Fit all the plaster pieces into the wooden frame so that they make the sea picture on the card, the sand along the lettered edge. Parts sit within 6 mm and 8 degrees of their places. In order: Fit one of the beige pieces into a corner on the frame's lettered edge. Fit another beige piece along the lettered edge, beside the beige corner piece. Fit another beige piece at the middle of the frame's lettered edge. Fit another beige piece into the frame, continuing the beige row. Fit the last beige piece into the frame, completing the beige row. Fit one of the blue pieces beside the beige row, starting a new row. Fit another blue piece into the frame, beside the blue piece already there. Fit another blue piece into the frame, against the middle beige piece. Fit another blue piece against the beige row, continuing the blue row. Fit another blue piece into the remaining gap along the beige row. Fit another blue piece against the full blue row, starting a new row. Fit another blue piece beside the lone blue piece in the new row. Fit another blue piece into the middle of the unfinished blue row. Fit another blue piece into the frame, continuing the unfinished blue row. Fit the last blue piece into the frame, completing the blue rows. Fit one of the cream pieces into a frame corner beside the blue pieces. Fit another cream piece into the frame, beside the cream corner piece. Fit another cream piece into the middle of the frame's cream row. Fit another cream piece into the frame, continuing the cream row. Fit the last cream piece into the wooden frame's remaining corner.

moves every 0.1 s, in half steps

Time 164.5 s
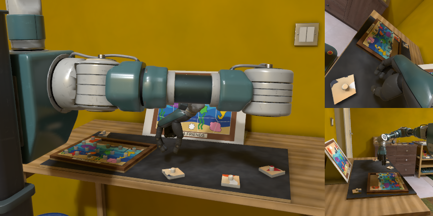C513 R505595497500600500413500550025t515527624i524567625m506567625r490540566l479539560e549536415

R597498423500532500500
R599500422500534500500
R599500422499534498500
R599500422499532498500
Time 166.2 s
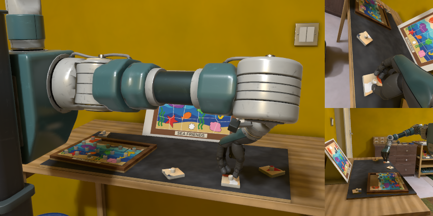C513 R545602467500600500444500583019t515531625i524564625m506564625r490540566l479539560e537528376

R498518501t500505500i500496500m500495500
R497510500t500505500i500496500m500495500
R497504500499500498500i500496500m500495500
Rt500505500i500495500m500495500
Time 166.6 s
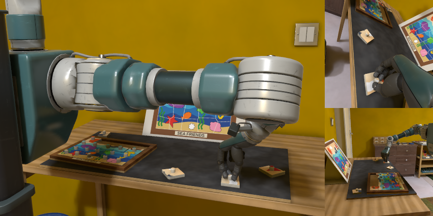C513 R545604467500600500444500583009t515535625i524560625m506559625r490540566l479539560e537528377

Rt500501500i500495500m501500500
Ri500495500m500501500
Rt500504499i499499500m500498499
Rt500509497i499499499m500495498r500500499l500500499
Rt501511497i499498499m500494498r500500497l501500497
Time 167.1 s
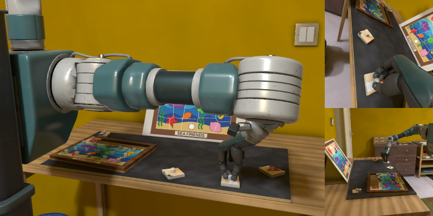C513 R545604467500600500444501583007t515536625i524557626m506559625r490540566l478539560e537528377

R498494501t501510497i499497498
R498488501t501509497r500500497
R491472505500498500500i499496499r500500497l501501497
R478456515500494500500i499496499
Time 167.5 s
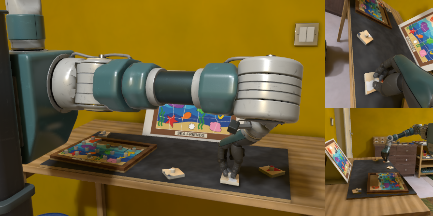C513 R545601468500600500444500583006t516537624i524558625m506559626r490540562l479539556e537528377

R452454536500484500500t500508498r500500497
R428464557500474500500r500501497l500500498
R410480574500468500500
R403492577498464501500
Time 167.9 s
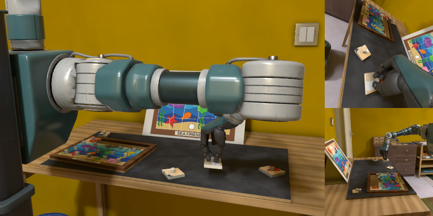C513 R534594476500600500433500574006t516537625i524558625m506559625r490540559l479540554e542529385

R400498577500464503500r500501498l500501499
R400500577501464502500
R400500580503464500500
R399500578500464500500r499501499l500501499e517518624
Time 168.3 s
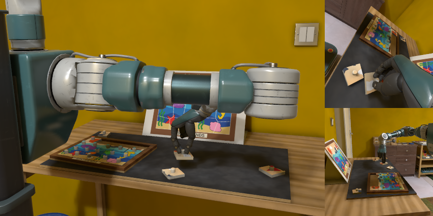C513 R513594493500600499416500554006t516537625i524558625m506559625r490541557l479541552e549535408

R400498577500464500500e507512630
R400498577502464499500t500509497m499494498r500501499e495514632
R400500577501466502500t500511496i499495498r500501499e484516631
R400498577501466502500t500512496m500493497e471516633
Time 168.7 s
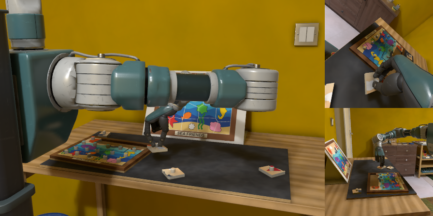C513 R492594510500600499404501529006t516537625i524558625m506558626r490542556l478542552e548538437

R400498577503464500500e458514633
R400498577502464499500e447510629
R400498577500464500500e433510628
R400500577500464500500e419512623
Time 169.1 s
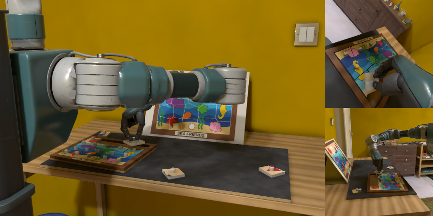C513 R469594529500600499400500500006t516537624i524557625m507558626r490543556l478542551e536540465

R400500577503464500500e407510618
R400500574503466500500e398506607
R410504567500470500500
R424510558500474500500
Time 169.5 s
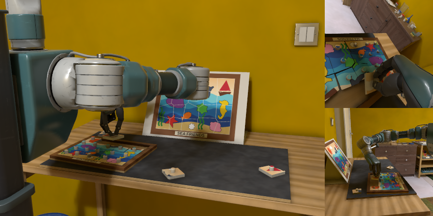C513 R451594544500600499403500477006t516537624i524557625m507558626r490543556l478542551e515542488

R447520540503480500500
R467522523503488500500
R485516510
Rt499508497i500497499m499494497
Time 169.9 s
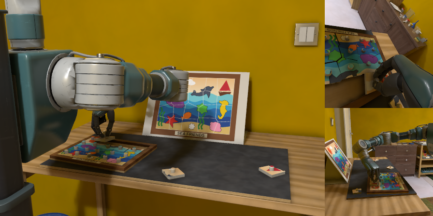C513 R441599552500600499406499465006t516537624i524557625m507558626r490543556l478542551e504545495

hold
hold
R499500496502492499500m500495498
R501502494502484499500
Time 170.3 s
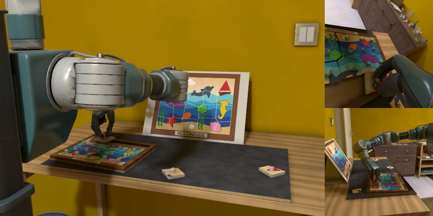C513 R441599552500600500407500463006t515537624i524557625m506558625r490543556l478542551e504545495

R501504494500488500500
R500506497
R499510498
R496514498t499509497i499497499m500494497
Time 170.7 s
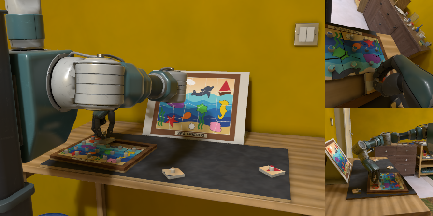C513 R442600551500600500409500459006t515537624i524557625m506558625r490543556l478542551e503546495

R494514499
R494510499t499510497
Ri499496499
hold
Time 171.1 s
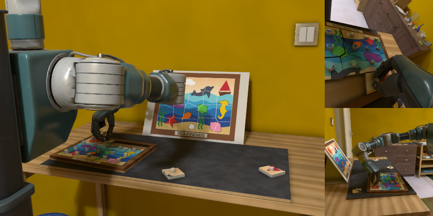C513 R441603551500600500409500459006t515537624i524557625m506558625r490543556l478542551e502547496

Rl500500499
hold
Rt500508497i499497499m500495498
Rt500503499i500499499m500498499l500500501
R499498498t500499500i500501500m500501500
Rt500499500i500502500m500502500
Rt500498500i500502500m500502500
